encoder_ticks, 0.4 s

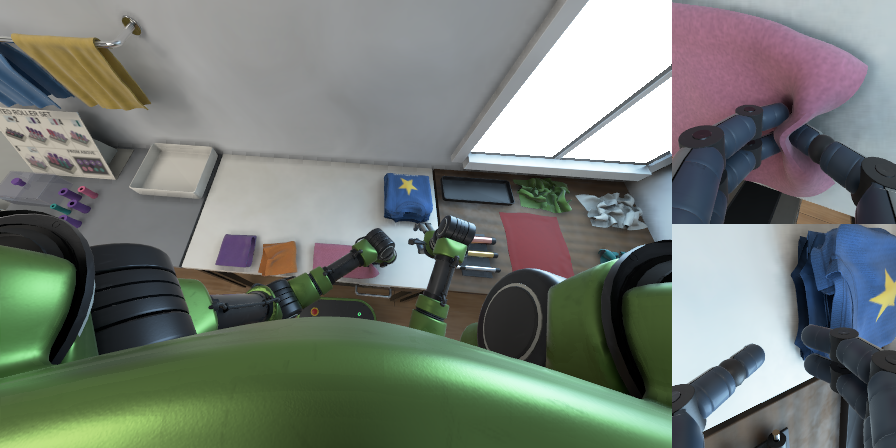R joints 20 -16 119 2 -108 -22, 412 -295 908, 59 9 -81, 81 -1 59, 27, tips 0 -22 146, 12 21 147, -12 21 147. L joints -54 6 81 14 -69 141, 326 -123 803, 0 29 -96, -1 -96 -29, 0, tips 0 10 142, 12 -5 147, -12 -5 147. Torso joints 718. Base. Head 3 66. Camera 91 1 1700, 41 2 -91, 5 -100 0
2273,1864,3406,2076,817,1798,27,0,-22,146,12,21,147,-12,21,147,1430,2121,2969,2211,1264,3648,0,0,10,142,12,-5,147,-12,-5,147,718,0,0,2048,2080,2798

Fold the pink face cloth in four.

2273,1864,3406,2076,817,1799,26,0,-22,146,12,21,147,-12,21,147,1461,2076,3058,2260,1255,3616,0,0,-8,133,12,15,136,-12,15,136,718,0,0,2048,2080,2798
